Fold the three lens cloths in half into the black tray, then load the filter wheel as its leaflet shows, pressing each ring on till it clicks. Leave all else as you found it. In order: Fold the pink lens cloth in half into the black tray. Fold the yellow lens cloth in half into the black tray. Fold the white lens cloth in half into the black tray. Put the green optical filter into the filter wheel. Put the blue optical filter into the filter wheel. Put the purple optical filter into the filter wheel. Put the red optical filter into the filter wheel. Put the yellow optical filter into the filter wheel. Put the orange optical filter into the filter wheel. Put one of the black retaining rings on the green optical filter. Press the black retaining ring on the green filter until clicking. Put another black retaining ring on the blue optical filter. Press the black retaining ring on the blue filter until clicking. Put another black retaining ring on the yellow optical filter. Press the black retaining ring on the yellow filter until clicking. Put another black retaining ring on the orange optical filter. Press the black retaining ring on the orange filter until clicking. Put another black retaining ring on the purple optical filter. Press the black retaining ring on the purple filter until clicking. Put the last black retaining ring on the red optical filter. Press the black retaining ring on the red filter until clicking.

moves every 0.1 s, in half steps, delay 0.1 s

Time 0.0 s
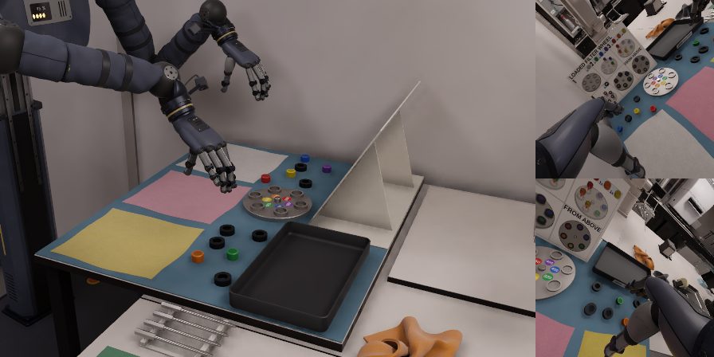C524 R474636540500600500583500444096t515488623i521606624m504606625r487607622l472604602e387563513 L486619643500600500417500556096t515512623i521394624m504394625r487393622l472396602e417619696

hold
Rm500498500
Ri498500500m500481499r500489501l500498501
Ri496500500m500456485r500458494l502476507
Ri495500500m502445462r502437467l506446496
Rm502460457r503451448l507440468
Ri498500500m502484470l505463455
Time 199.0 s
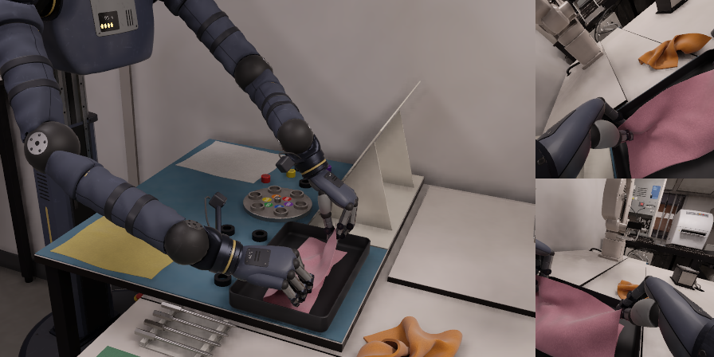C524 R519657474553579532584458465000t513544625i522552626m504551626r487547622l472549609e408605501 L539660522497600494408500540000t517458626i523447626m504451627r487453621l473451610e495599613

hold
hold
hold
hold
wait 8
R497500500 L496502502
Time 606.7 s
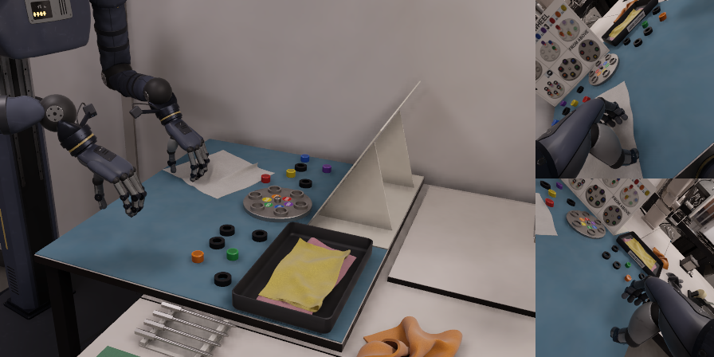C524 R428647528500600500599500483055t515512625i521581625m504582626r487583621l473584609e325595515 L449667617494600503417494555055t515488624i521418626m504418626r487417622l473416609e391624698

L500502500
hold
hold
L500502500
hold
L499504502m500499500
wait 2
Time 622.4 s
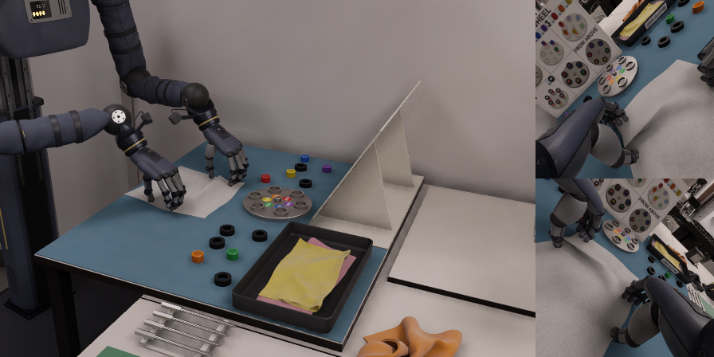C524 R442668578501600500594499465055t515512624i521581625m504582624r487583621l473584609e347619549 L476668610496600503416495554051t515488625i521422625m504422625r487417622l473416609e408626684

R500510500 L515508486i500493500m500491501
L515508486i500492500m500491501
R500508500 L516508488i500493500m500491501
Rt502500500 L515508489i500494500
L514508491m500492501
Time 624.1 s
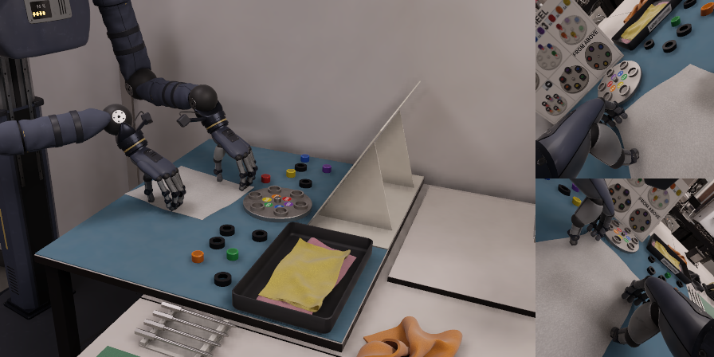C524 R442668578501600500594499465055t515512624i521581625m504581625r487583621l473584609e347619549 L481668606496600503416495554059t515488625i522413625m504416626r487417622l473416609e412625680

Rm500501500 L496490505500502500500i499505500m500499500
L492490506500504500500m500502499
L488492511500506500500m500503499
L484494512498506499500m500503499
L482496514498506499500
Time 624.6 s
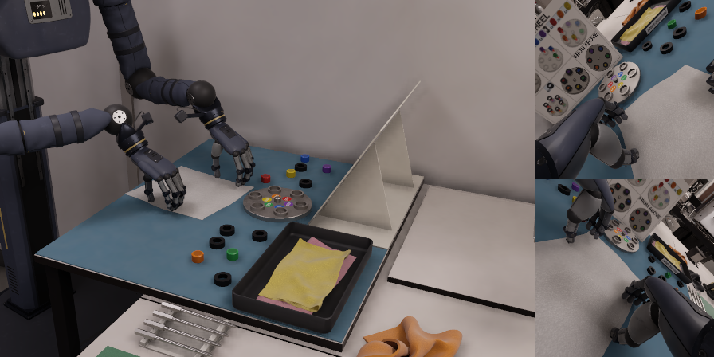C524 R442668578500600500594500465055t515511624i521581625m504581625r487583621l473584609e347619549 L479665607497600503418496557056t515488625i521418625m504417626r487417622l473416609e411625683

Rt502501500m499502501 L482498514498506499500
L485498514
L489500512500504500500
R497508500 L493500508
Rm500503501
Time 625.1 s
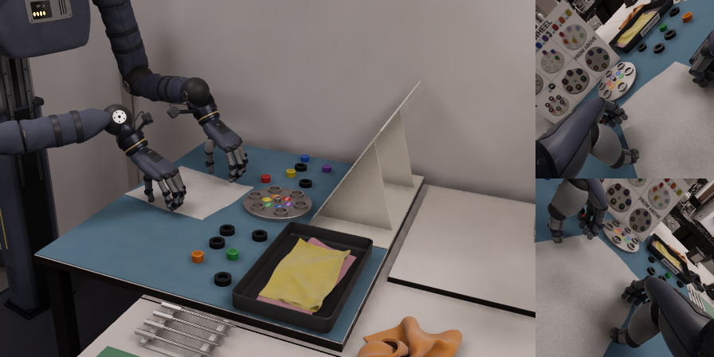C524 R442668578501600500594499465055t515511624i521581625m504581625r487583621l473584609e347619549 L474664611498600502420497560055t515488625i521418625m504418625r487417622l473416609e408625688

hold
hold
Le491502495
Le476508482
Le465510470
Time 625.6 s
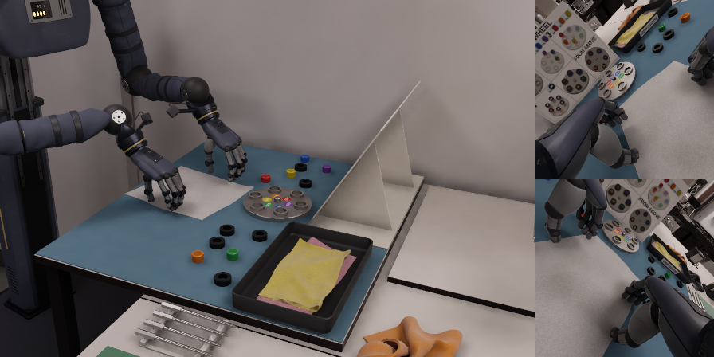C524 R442668578501600500594499465055t515512624i521581625m504581625r487583621l473584609e347619549 L474664611498600502420497560055t515488625i521418625m504418625r487417622l473416609e406625687

L498502499500500500500e471508475
Rt502501500m501503500 Le486504488
hold
L503500500
Rt502501501
Rm500502501
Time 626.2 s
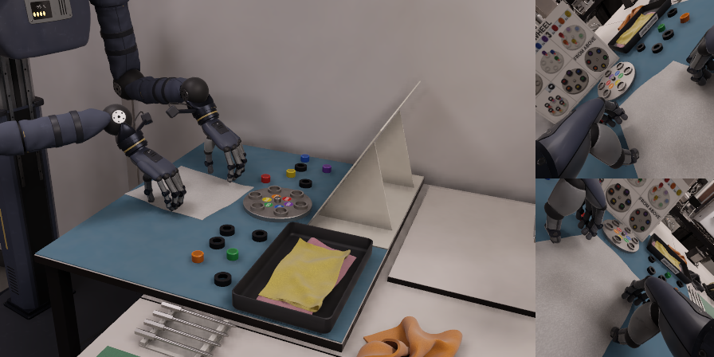C524 R442668578500600500594500465055t515512624i521581625m505583625r487583621l473584609e347619549 L474665611498600502420497560055t515488625i521418625m504418625r487417622l473416609e403627683

hold
L499500502e502498510
Rt502500500m499501501 L496500505498502499500e504496520
L493502508e500496521
L489502509498504499500
L488500511498504499500
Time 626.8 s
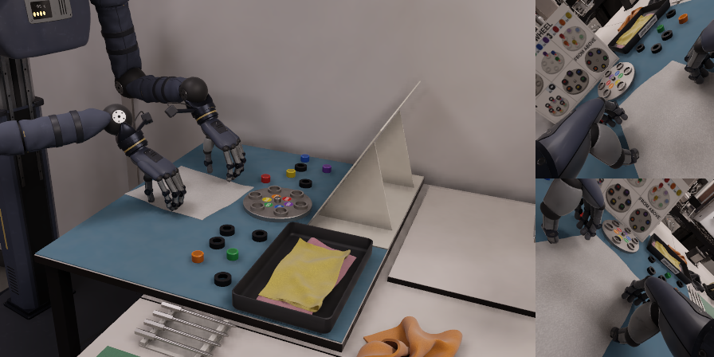C524 R442668578501600500594499465056t515511625i521581625m504582626r487583621l473584609e347619549 L473665612498600501421498561055t515488625i521418625m504418625r487417622l473416609e403626687

Rm500501500 L487500512498506499500
L487502512498506499500
L487502512498506499500
L487502512498506499500
Rt503501500 L488504511498506499500
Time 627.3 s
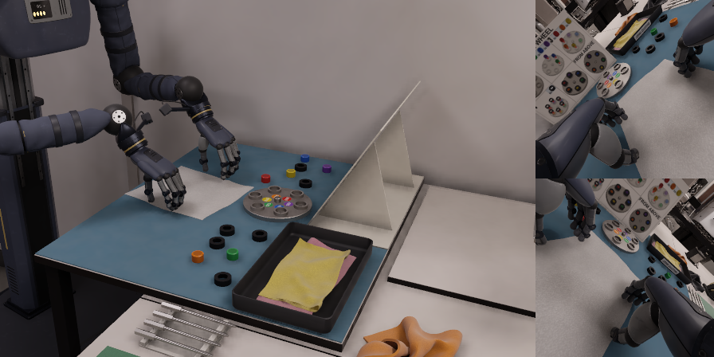C524 R442668578501600500594499465055t515512625i521581625m504582625r487583621l473584609e347619549 L469665615500600500424500565055t515488625i521418625m504418625r487417622l473416609e400625693

L491506508
L493508508500502500500
L496508505500502500500
L499506502500502500500
Rm499500500
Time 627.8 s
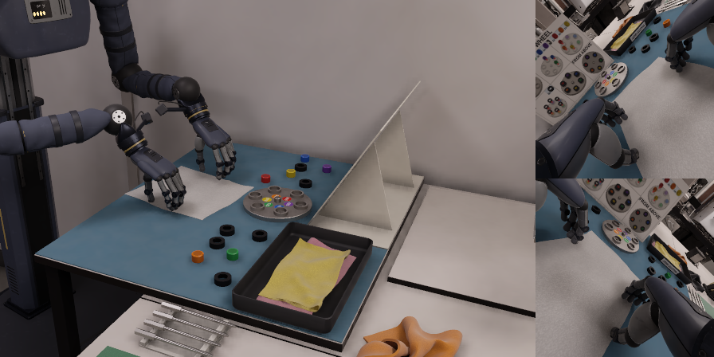C524 R442668578501600500594499465056t515512624i521581625m504583625r487583621l473584609e347619549 L467666617501600499427501568055t515488625i521418625m504418625r487417622l473416609e399624696

Rt503501500 L500502500
hold
hold
L500504500
L500506500
hold
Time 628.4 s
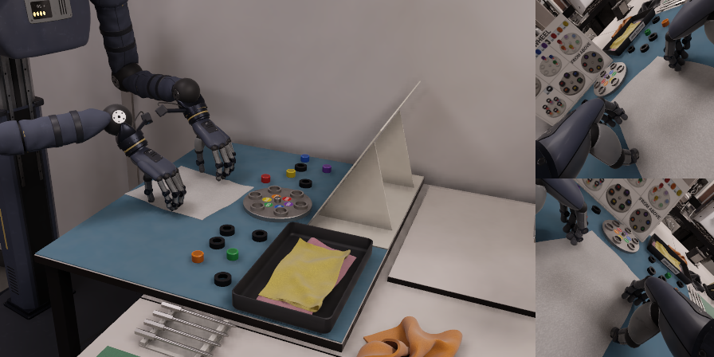C524 R442668578501600500594499465056t515512624i521581625m504582625r487583621l473584609e347619549 L467667617501600499427501568055t515488625i521418625m504418625r487417622l473416609e399624696

Rm500500501 L500504500
hold
Rm500499500
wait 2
L503502500
hold
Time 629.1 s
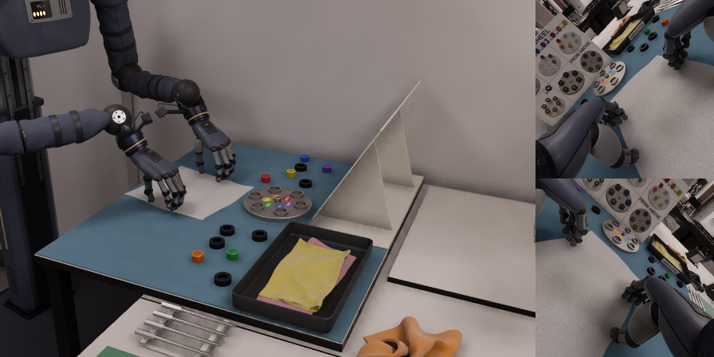C524 R442668578501600500594499465055t515511624i521581625m504582625r487583621l473584609e347619549 L467668617501600499427501568055t515488625i521418625m504418625r487417622l473416609e398624696

L501504498
Rm500499501 L500506500
Rt502502500
L500504500
hold
R499508502500502500500 L500506500
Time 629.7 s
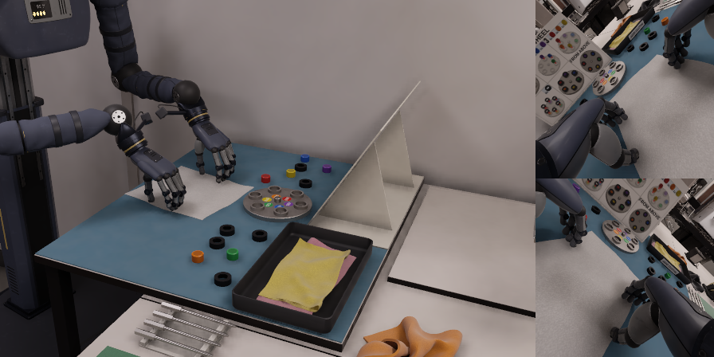C524 R442668578501600500594499465055t515511624i521581625m504582626r487583621l473584609e347619549 L467668617501600499427501568055t515488624i521418625m504418625r487417622l473416609e398624696

hold
hold
Rm500499500
Lt500501500
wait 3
Rm500499500 L500506500502500501500t501500500
Rm500499499
Rt503502501
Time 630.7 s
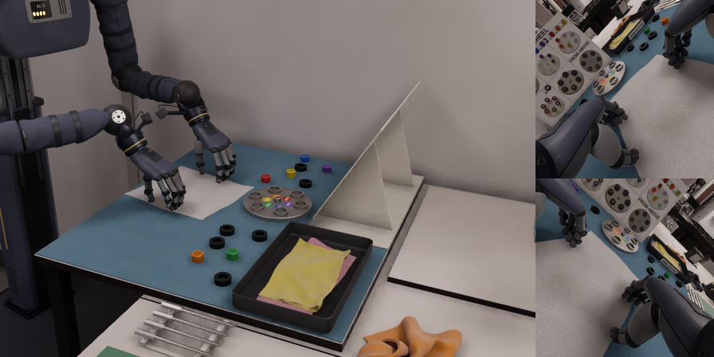C524 R442668578501600500593499464055t515512624i521581625m504582626r487583621l473584609e347619549 L467668617500600500427501568055t515488624i521418625m504418625r487417622l473416609e399624695

hold
hold
R500508500t501505500i500495500m500496501r500495500l500496500 Lt500495500i500505500m500505500r500505500l500506500
Rt500505500
Ri500495500m500495500r500495500l500496500 Li500505500r500505500l500506500
Ri500495500m500495500r500495500l500496500 Lt500495500i500505500m500505500r500505500l500504500
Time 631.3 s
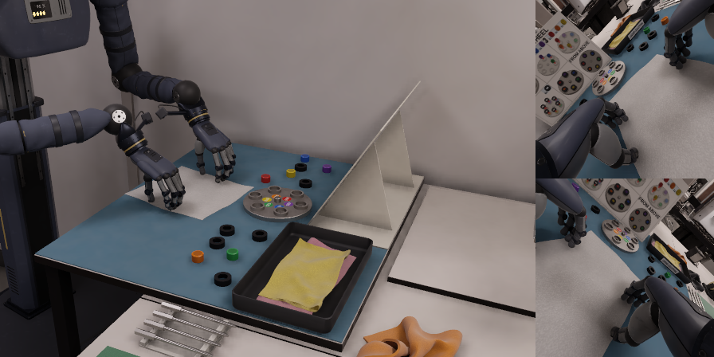C524 R442668578501600500593499464050t515512625i521577625m504578625r487578621l473580609e347619549 L467668617501600500427501568050t515487624i521422625m504420625r487422622l473422609e399624696

Rm500495500l500496500 Li500505500m500505500
Rt501500500i500499500m499500500r500496500l500496500 Lm500505500r500503500
Rt501506499i500498499m500499499r500494500l500494500 Lt501495500m500505500
Rt501511498i500496499m500497499 Lt501498500m500501500r500501500
R498510499t501513498i500495499 Lt501494499i500503499m500502499r500505500l500504500
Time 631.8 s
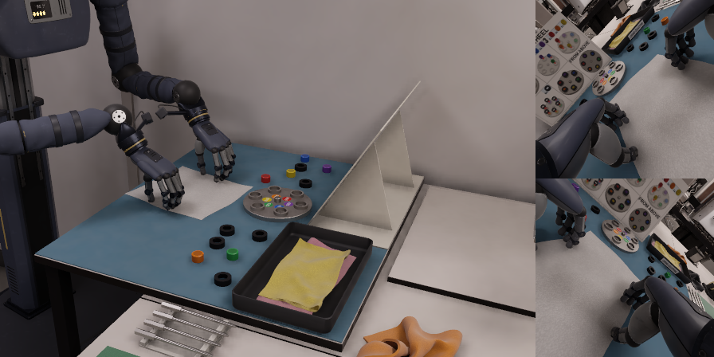C524 R442668578500600500593500464045t514513624i521571625m504574625r487570621l473573609e347619549 L467668617501600500427501568044t515484625i521427626m504423626r487426622l473425609e399624696

Rt501513499m500497500l500498500 Lt501490499i500506499m500503499l500505500
Rt501512499i500497500m500497500r500499500l500498500 Lt501488498i500506499m500504499
Rt501512499m500497500r500498500l500497500 Lr500502500
Ri500498500m500497500r500498500 Lt501491499i500504500m500503500r500502500l500502500
Rt502512499i500498500m500497500r500497500l500498500 Lt500497500i500502500m500503500r500503500l500503500
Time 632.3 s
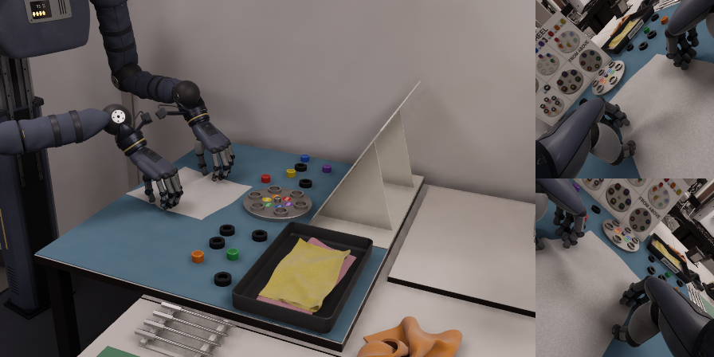C524 R442668578500600500593500464037t514517624i521566624m504571625r488567621l473569609e346619549 L467668617501600500427501568026t516472623i521434625m504428624r487432622l472430609e399624696

R503508497l500498500 Lt500501500r500503500l500503500
Rt501509499r500498500 Li500501500m500502500r500503500l500503500
Rt501507499i500501500r500498500l499498500 Lt500503501
Rt501506500i500501501 L502506501
Rt501505500 Lt500502501i500500501r500501500l500501500
Rt501504500i500501500l500499500
R503508497r500499500 Lm500501501r500501500l500501500
Ri500501500l500499500 Lr500501500l500502500
